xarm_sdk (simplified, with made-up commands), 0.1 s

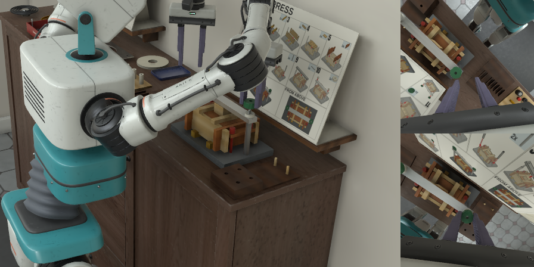R 465 -141 182, -1 0 -100, 53 -85 0, 32. L 430 134 197, 0 0 -100, -85 52 1, 45. Base. Camera -438 -1458 913, 44 77 -46, 88 -48 5
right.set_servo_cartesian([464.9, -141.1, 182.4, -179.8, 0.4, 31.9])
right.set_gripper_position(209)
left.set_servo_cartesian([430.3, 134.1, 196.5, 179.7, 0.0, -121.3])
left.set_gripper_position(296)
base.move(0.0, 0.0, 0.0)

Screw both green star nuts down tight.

right.set_servo_cartesian([464.8, -141.2, 182.4, -179.8, 0.3, 31.7])
right.set_gripper_position(1)
left.set_servo_cartesian([438.0, 106.5, 198.5, 179.7, -0.1, -98.8])
base.move(-0.2, 0.1, 0.0)
